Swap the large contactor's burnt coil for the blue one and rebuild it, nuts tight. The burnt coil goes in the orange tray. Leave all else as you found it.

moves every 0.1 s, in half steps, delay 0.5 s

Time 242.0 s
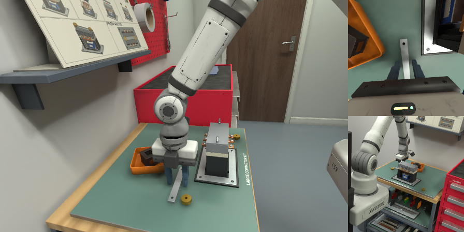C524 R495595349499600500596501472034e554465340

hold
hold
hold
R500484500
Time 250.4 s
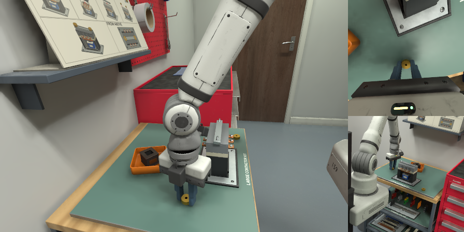C524 R500594334499600500586501448023e557462331

R574412568501456498500
R576444572501452498500
R571472565500456500500
R550498545500470500500
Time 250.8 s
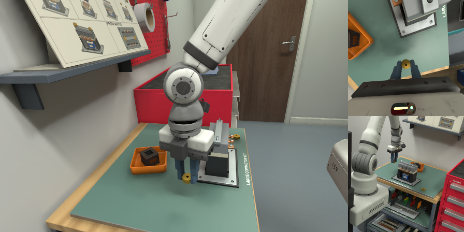C524 R503576336499600501589501454023e569452332

R529512526501482498500
R512514512
hold
hold
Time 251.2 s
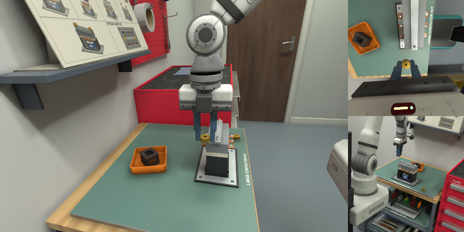C524 R516559349499600500598501480023e588443335

hold
hold
hold
hold
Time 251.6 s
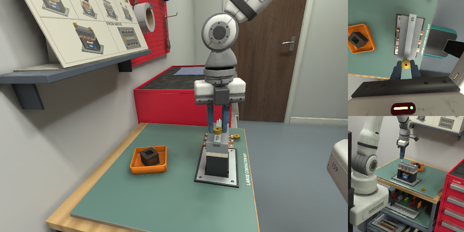C524 R524560355500600500600500495023e593441337

R498502499
R498506499
R498510499
R500512500
R500514500
R501514498
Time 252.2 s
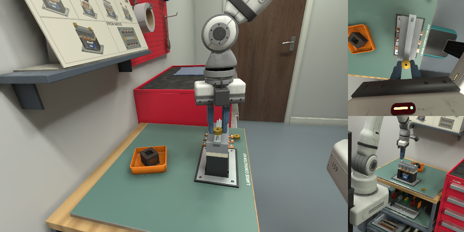C524 R524560355500600501600500495023e592442337

R498510499499500502500
R498504499
hold
hold
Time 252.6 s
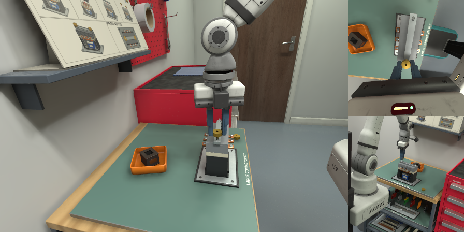C524 R523562355500600501600500495023e591442337

hold
R498504499500546500500
R498504499500590500500
R498504499499618502500
R498504499499620502500
R498504499500620500500
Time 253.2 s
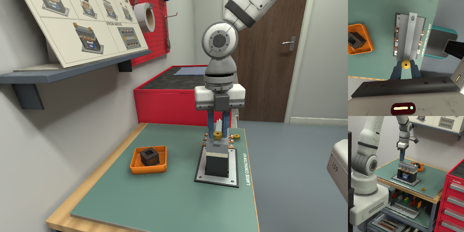C524 R524563355500600501600500495023e590442337

R498504499500620500500
R498504499500622500500
R498504499500622500500
R498504499500620500500
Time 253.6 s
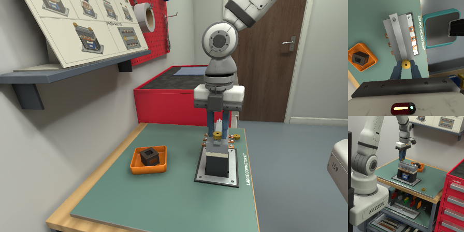C524 R524563355499600501586501449023e590442337

R498504499500620500500
R497504501500622500500
R497504501500622500500
R497504501500620500500
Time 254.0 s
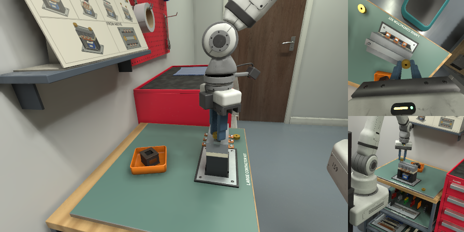C524 R524563355500600500522500402023e590442337

R497504501500620500500
R497504501500620500500
R497504501500622500500
R497504501500622500500
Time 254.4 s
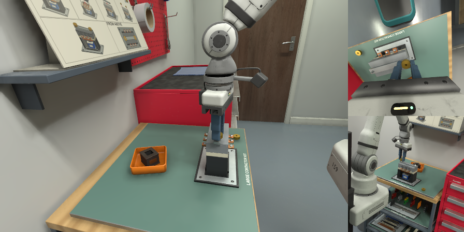C524 R524563355500600500444500417023e590442337

R498504499500620500500
R498504499500620500500
R498504499500620500500
R498504499500622500500
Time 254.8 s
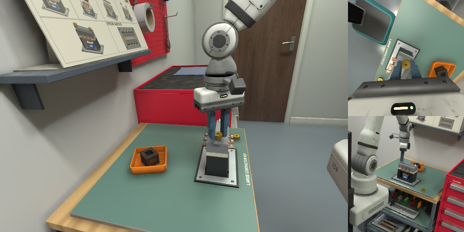C524 R524563355499600500401499484023e590442337

R498504499500614500500
R498504499500576500500
hold
hold
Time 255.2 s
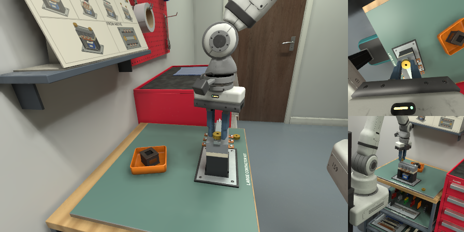C524 R524563355499600500421499561023e590442337

R498504499500502500500
hold
hold
R498504499500500500511
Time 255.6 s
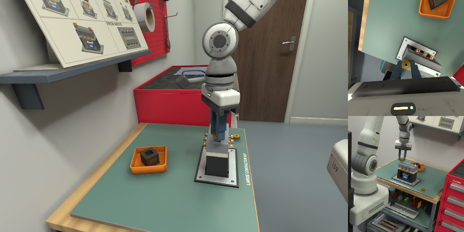C524 R524563355499600500481499598023e590442337

hold
hold
hold
R502498501500492500500
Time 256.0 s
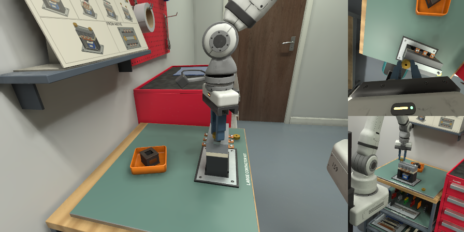C524 R524563355499600500484499599023e590442337

R500498500500454500500
R500500500500410500500
R500500500500384500500
R500500500500380500500
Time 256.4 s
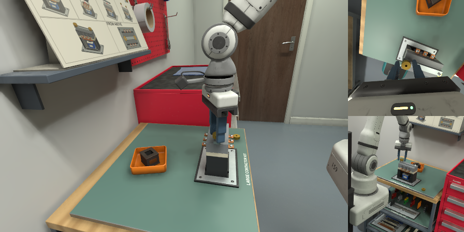C524 R523564355499600500484499599034e590442337

R500498500500378500500
R500498500500378500500
R500500500500378500500
R500500500500378500500
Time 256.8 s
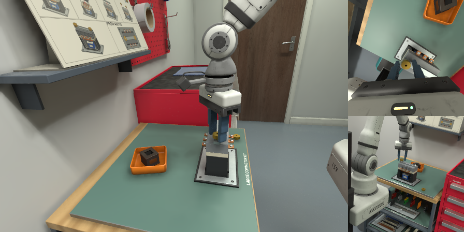C524 R523564355499600500456499590034e590442337

R502500501500378500500
R502498501500378500500
R500500500500378500500
R500500500501378498500
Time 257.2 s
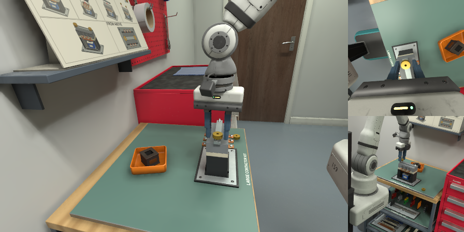C524 R523564355499600500404499528034e590442337

R500500500501378498500
R500498500500378500500
R500500500500378500500
R500500500500378500500
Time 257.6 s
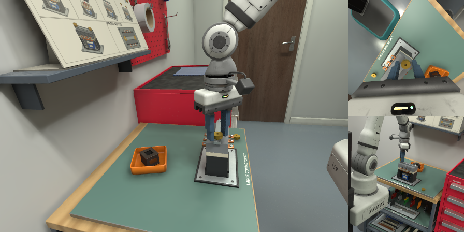C524 R524564355499600500415499447034e590442337

R500500500500378500500
R500498500500378500500
R500500500500380500500
R500500500500378500500
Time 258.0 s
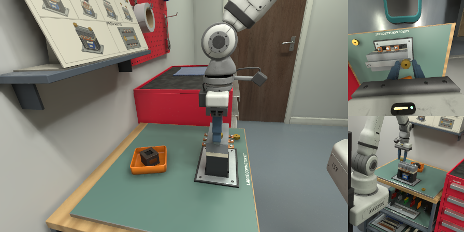C524 R523563355500600500483500402034e590442337

R500500500500378500500
R500498500500378500500
R501498498500378500500
R500500500500378500500
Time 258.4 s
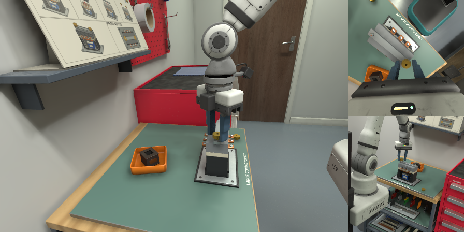C524 R523563355499600500561501421034e590442337

R502500501500378500500
R502500501500386500479
R500500500500426500500
R500500500500468500500
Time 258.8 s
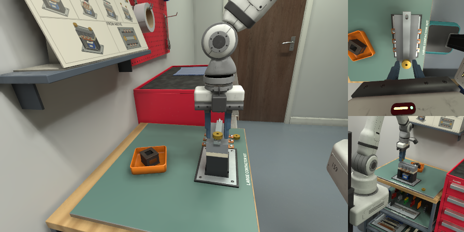C524 R523563355499600500600501493034e590442337

hold
hold
hold
R500500500500508500500
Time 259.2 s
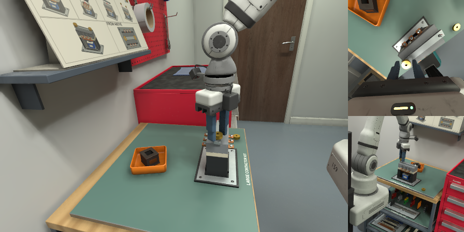C524 R524563355499600501573500568034e590442337

R500500500500546500500
R500500500500590500500
R500500500500616500500
R498500499500622500500
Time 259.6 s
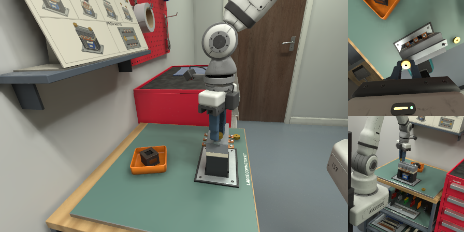C524 R524563355499600501563500578023e590442337

R498500499500622500500
R498500499500622500500
R498500499500622500500
R498500499500622500500
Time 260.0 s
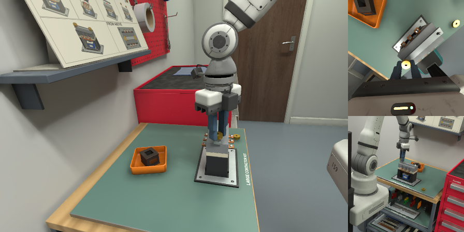C524 R524563355500600500588500547023e590442337

R498500499500622500500
R498500499500622500500
R498500499500622500500
R498500499500622500500
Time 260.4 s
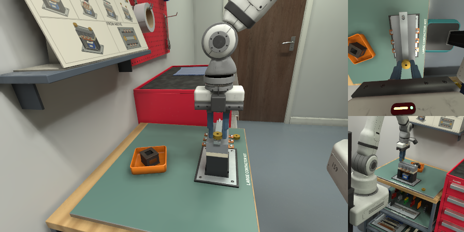C524 R524563355500600500594500466023e590442338

R498500499500622500500
R498500499500622500500
R498500499500622500500
R498500499500622500500
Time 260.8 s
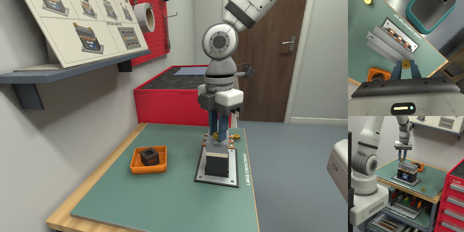C524 R524564355499600500538500408023e590442338

R497500501500622500500
R497500501500622500500
R499500502500622500500
R499500502500622500500
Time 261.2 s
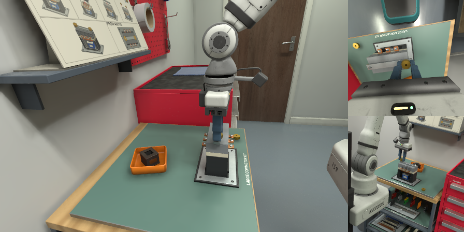C524 R524564355500600500457500410023e590442337

R499500502500622500500
R500500500502622501500
R500500500502622501500
R500500500500622500500
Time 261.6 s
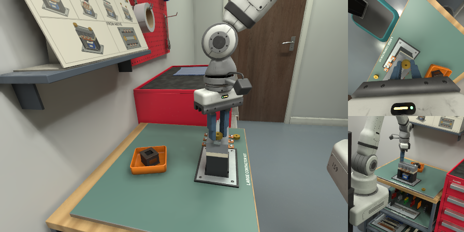C524 R524564355500600500404500472023e590442338

R500500500500622500500
R500500500500614500500
R500500500500576500500
hold
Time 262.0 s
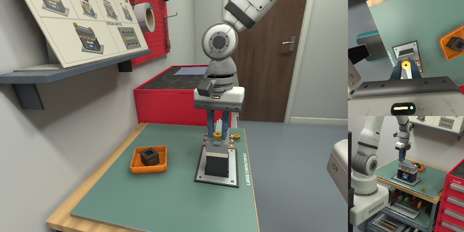C524 R524564355499600500415499552023e590442338

R500500500500506500500
hold
hold
R500500500500500500511
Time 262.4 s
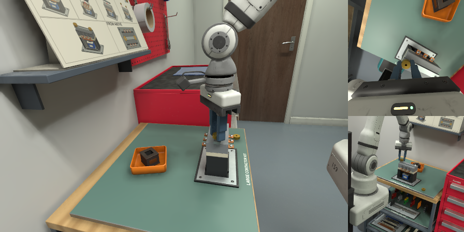C524 R524564355499600500478500597023e590442338

hold
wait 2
R500498500500492500500
R500498500500454500500
R500500500500410500500
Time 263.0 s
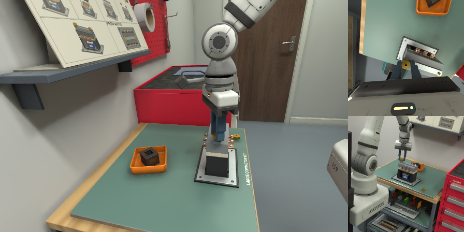C524 R524564355499600500484500599023e590442338

R500500500500384500500
R500500500500378500500
R500498500500378500500
R500500500500378500500
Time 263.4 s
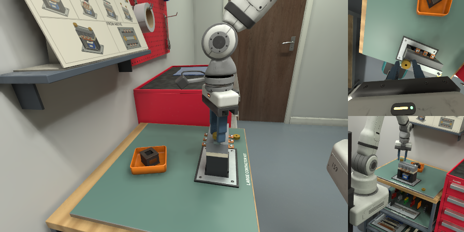C524 R524564355499600500480500598034e590442338

R500500500500378500500
R500500500500378500500
R500500500500378500500
R500500500500378500500
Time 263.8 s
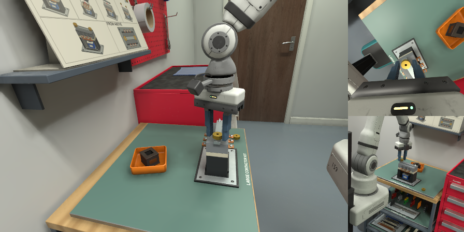C524 R524564355500600500417499556034e590442338

R500500500500378500500
R500500500500378500500
R502498501500378500500
R502500501500378500500
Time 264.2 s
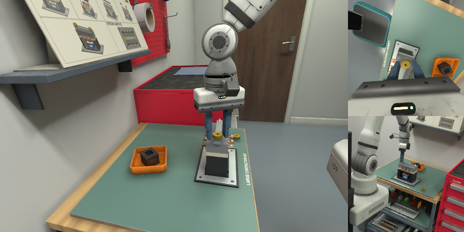C524 R523564355499600501403499476034e590442337

R501500498500380500500
R501500498500380500500
R500498500501378498500
R500498500500378500500
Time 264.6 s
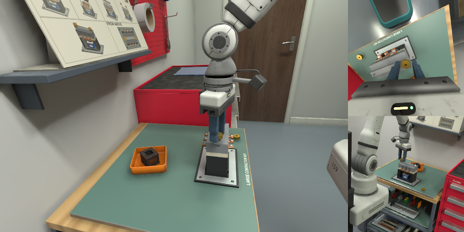C524 R523564355499600500453500412034e590442337

R500500500500378500500
R500500500500378500500
R500500500500378500500
R500500500500378500500
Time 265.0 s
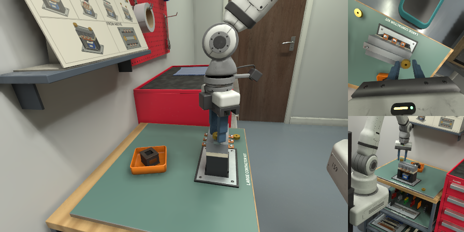C524 R524564355499600500533500406034e590442337

R500500500500378500500
R500500500500378500500
R500500500500378500500
R500500500500386500479
